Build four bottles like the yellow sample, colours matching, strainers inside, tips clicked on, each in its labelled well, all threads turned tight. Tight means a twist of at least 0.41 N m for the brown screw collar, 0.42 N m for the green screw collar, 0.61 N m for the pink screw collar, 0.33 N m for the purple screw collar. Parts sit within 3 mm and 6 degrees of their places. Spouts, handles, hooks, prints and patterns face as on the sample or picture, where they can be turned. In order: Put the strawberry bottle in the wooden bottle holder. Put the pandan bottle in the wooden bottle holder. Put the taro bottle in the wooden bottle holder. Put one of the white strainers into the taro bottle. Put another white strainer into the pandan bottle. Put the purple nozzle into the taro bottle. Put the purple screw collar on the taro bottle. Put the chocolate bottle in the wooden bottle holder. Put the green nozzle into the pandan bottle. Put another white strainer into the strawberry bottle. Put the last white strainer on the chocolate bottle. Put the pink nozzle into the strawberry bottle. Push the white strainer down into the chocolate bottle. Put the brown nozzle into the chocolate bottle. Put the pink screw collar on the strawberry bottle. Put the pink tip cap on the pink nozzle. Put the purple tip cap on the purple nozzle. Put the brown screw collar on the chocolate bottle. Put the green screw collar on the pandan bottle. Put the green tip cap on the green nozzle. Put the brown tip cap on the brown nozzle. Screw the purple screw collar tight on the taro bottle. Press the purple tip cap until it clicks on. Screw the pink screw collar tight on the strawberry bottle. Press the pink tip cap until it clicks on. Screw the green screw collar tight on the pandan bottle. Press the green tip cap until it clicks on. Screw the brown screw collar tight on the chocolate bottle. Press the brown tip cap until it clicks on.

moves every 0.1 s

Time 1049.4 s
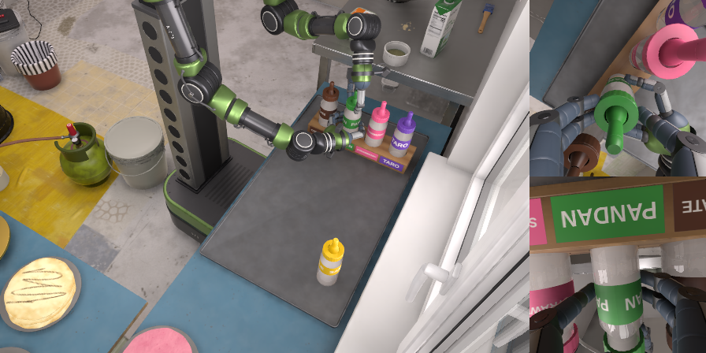C553 R568762501551521583415500552048t500467645i512533646m488532647e451715493 L569743502500600501496501400044t500530645i512470646m488469646e511715577

L499498500499561500500t500482495
L500498500499561500500t500484496
L499498500499552501500t500492498i500507499m500507499
L499499500500535501500t500499500i500501500m500500499
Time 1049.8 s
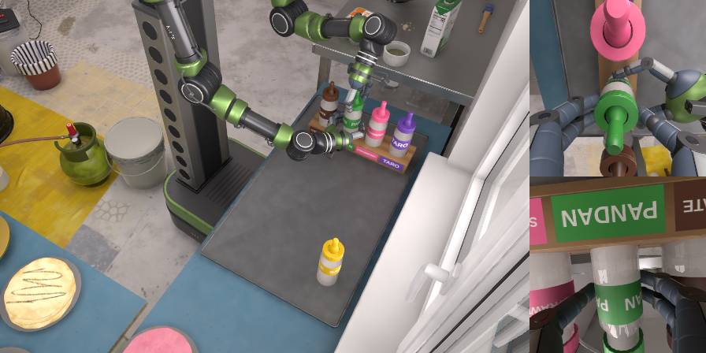C553 R568762501551521583415500552048t500467645i512533646m488532647e451715493 L569743502501600500435500424044t500530645i512470646m488469646e519713571

L499499500500508501500t500501500i500498500m500498500
L499499500500479500500t500502500i500497500m500497500
L499499501500457500500t500503500i500496500m500496500
L499499501500444500500
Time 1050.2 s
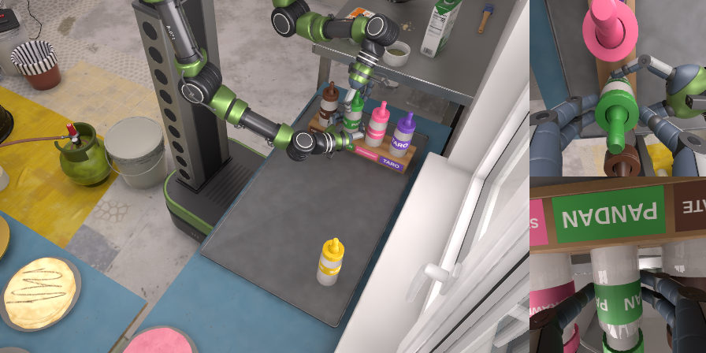C553 R568762501551521583415500552048t500467645i512533646m488532647e451715493 L569743502500600500435500424049t500533645i512468646m488467646e518713572

L499499501500440500500m500498500
L499499500499439499500
L499499500499439499500
L499499500499440499500
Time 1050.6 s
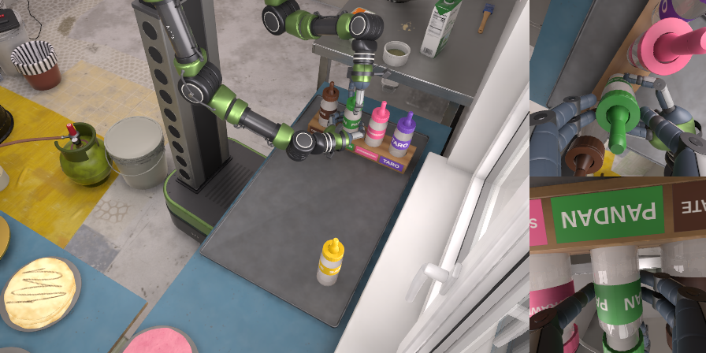C553 R568762501551521584415500552048t500467645i512533646m488532647e451715493 L569743502500600501504501400053t500535645i512465646m488465646e510715577

L499499500499449499500t500496500i500505500m500505500
L499499500499466499500t500500501
L499499500499492500500
L499500500500521500500t500498500i500501500m500501500
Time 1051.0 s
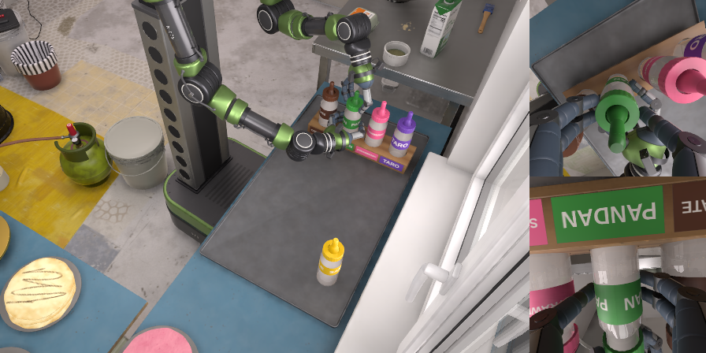C553 R568762501551521584415500552048t500467645i512533646m488532646e451715493 L569743502500600500546500411049t500534646i512469646m488469646e507716580

L499500501500543500500t500489498i500506499m500506499
L500500500500556500500t500479494i500513497m500513497
L499499500500560500500t500476493i500517496m500517496
L499499500499561500500t500480494i500515496m500516496
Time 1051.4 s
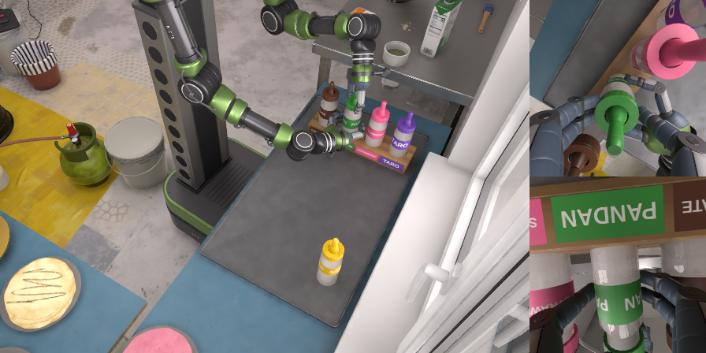C553 R568762501551521583415500552048t500467645i512533646m488532647e451715493 L569743502500600501504501400044t500531645i512470646m488470646e511715577

L499499500499561500500i500516496
L500498500499561500500t500483496i500514497m500515497
L500498500499552500500t500491498i500507499m500508499
L500499500500535501500t500499500i500500501m500500501
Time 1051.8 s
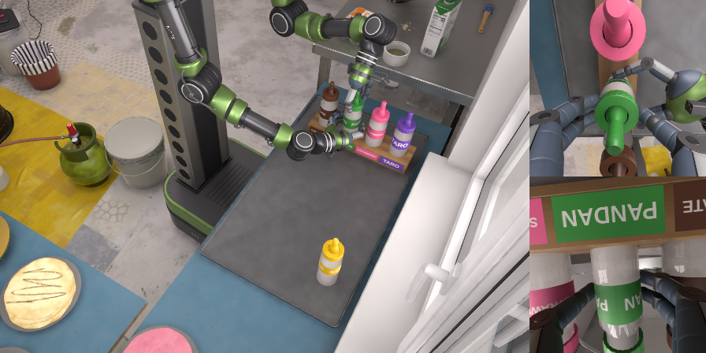C553 R568762501551521583415500552048t500467645i512533646m488532647e451715493 L569743502501600500435500424044t500531645i512470646m488470646e518713571

L499499500500508501500t500501500i500498500m500498500
L499499501500479500500t500502500i500497500m500497500
L498500501500457500500t500503499i500496499m500496499
L499500501500444500500t500503500i500497500
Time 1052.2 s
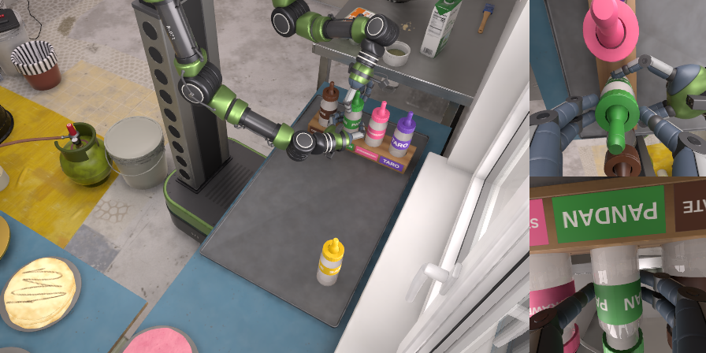C553 R568762501551521583415500552048t500467645i512533646m488532646e451715493 L569744502500600500441500420050t500534645i512467646m488467647e518713572

L499499500500440500500m500498500
L499499500499439500500t500501500i500499500
L499499500499440499500
L499499500499440499500
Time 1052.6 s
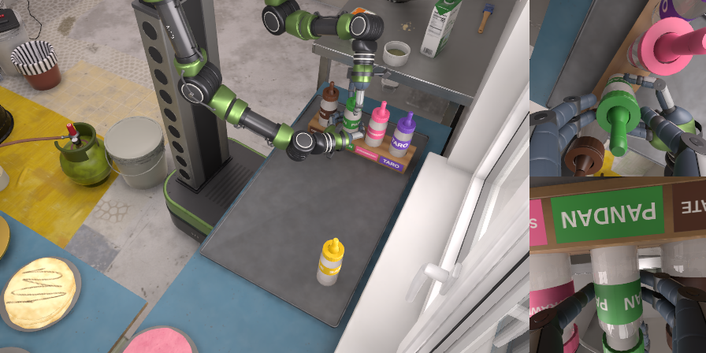C553 R568762501551521584415500552048t500467645i512533646m488532646e451715493 L569744502499600501495501400054t500536645i512465646m488465646e510715577

L499499500499449499500t500496501i500505500m500505500
L499499500499466499500
L499499500499482500500m500505500
L499499500500493500500t500499500i500501500m500501500
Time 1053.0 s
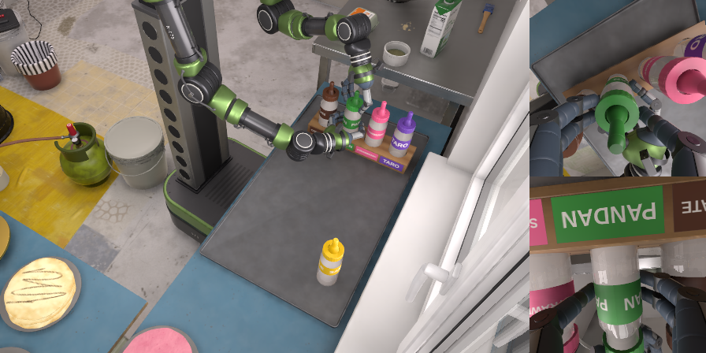C553 R568762501551521584415500552048t500467645i512533646m488532646e451715493 L569743502500600500546500411048t500533646i512469646m488468647e507716580

Lt500490498i500506499m500506499
Lt500482494i500512497m500513497
Lt500479493i500515496m500516496
Lt500482495m500514497
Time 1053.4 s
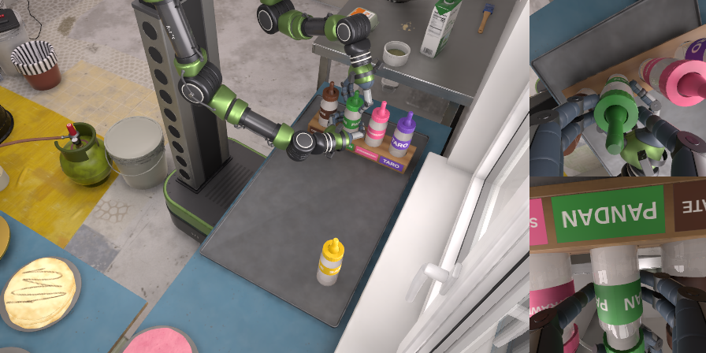C553 R568762501551521584414500552048t500467645i512533646m488532646e451715493 L569743502500600500549500413044t500530645i512469646m488469646e507716579

Li500516497m500516497
Lt500484496i500515497m500515497
Lm500514497
R500500500 Lt500485496i500513497m500513497
Lt500486496m500512497
Lt500486497i500512498
Lt500487497
Lt500486497
hold
L499499501500503500500t500486497i500511498m500511498
